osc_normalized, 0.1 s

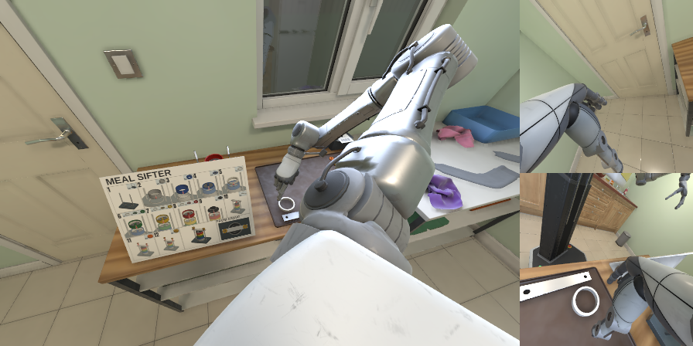R 296 -477 81, 0 0 -100, 0 100 0, 57, tips 10 1 134, 16 100 135, 7 47 80, -11 43 71. L 490 448 372, 0 0 -100, -100 0 0, 104, tips 9 10 133, 25 -112 135, 6 -113 135, -11 -113 131. Base. Head -51 45. Camera 103 -64 626, 44 -55 -71, -78 -62 0

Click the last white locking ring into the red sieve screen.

[-0.033, 0.016, -0.023, 0.003, -0.003, -0.029, -0.09, 0.000, 0.000, 0.000, 0.000, 0.000, 0.000, 0.000, 0.000, 0.000, 0.000, 0.000, 0.000, 0.000, 0.000, 0.000, 0.000, 0.000, 0.000, -1.00, 0.000, 0.000, 0.000, 0.000, 0.000, 0.000, 0.000, 0.000, 0.000, 0.000, 0.000, 0.000, 0.000, 0.000, 0.000, 0.000, 0.000]
